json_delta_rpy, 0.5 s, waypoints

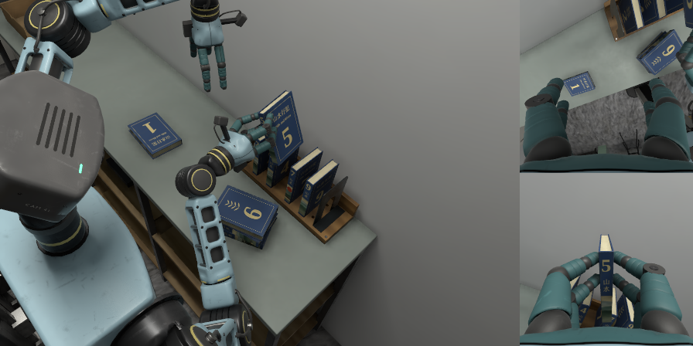R 531 68 1102, 99 9 5, 7 -92 39, 12, tips 18 -15 130, 19 14 131, -19 14 131, -19 -15 130. L 515 256 1154, 1 0 -100, -41 -91 0, 112, tips 19 66 131, 19 -66 131, -19 -66 131, -19 66 131. Base. Camera 34 -370 1748, 47 41 -78, 72 -69 7

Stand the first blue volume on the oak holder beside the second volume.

{"right": {"position": {"x": 13.1, "y": -20.3, "z": 0.7}, "rotation": {"roll": 22.4, "pitch": 4.5, "yaw": -3.7}, "grip": 0.00, "thumb": {"thumb_x": 0.1, "thumb_y": 11.7, "thumb_z": -4.6}, "index": {"index_x": 0.0, "index_y": -20.9, "index_z": -10.0}, "middle": {"middle_x": 0.0, "middle_y": -20.9, "middle_z": -10.0}, "ring": {"ring_x": 0.0, "ring_y": 20.7, "ring_z": -9.8}}, "left": {"position": {"x": -58.1, "y": 161.0, "z": -166.1}, "rotation": {"roll": 0.3, "pitch": 0.3, "yaw": 56.7}, "thumb": {"thumb_x": 0.0, "thumb_y": -0.1, "thumb_z": 0.0}, "index": {"index_x": 0.0, "index_y": -0.1, "index_z": -0.1}, "middle": {"middle_x": 0.0, "middle_y": 0.5, "middle_z": 0.0}, "ring": {"ring_x": 0.0, "ring_y": 0.1, "ring_z": -0.1}}, "base": {"forward": -0.2, "left": 0.1, "turn_left": 0.0}}
